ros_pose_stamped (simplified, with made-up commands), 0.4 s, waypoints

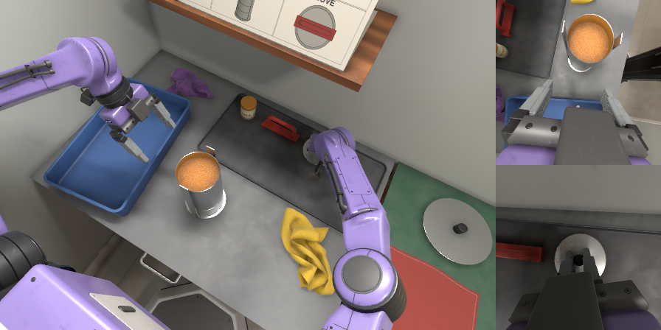R 738 -47 32, 48 15 -86, 30 -95 0, 20. L 411 270 223, 4 -42 -90, -100 -9 0, 94. Base. Camera 219 -79 798, 40 22 -89, 55 -84 4
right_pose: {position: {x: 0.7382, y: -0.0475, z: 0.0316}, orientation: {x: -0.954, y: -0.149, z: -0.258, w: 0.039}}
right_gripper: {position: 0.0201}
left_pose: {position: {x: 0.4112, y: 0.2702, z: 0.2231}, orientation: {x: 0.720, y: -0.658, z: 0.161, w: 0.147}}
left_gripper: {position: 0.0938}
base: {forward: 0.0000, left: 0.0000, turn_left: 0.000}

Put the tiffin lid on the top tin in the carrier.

right_pose: {position: {x: 0.7374, y: -0.0479, z: 0.0405}, orientation: {x: -0.954, y: -0.149, z: -0.258, w: 0.039}}
right_gripper: {position: 0.0000}
left_gripper: {position: 0.0940}
